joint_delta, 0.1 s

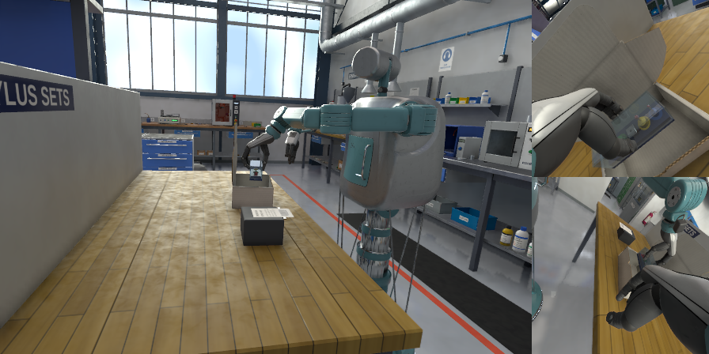R joints 84 83 -85 140 83 -50 3, 339 -226 136, 0 0 -100, 58 81 0, 14, tips 15 26 124, 15 67 125, 6 43 74. L joints 94 8 -91 86 53 -76 73, 543 -45 143, 0 0 -100, -99 16 0, 41, tips 15 -17 124, 24 -73 125, 6 -73 125. Torso joints 356. Base. Camera 767 1152 365, -21 -95 -21, -98 21 5

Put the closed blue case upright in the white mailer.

R500500500501500500500501t500500500i500500500m500500500 L476501489498475515510485t505458485i498520495m500518493 B500500500
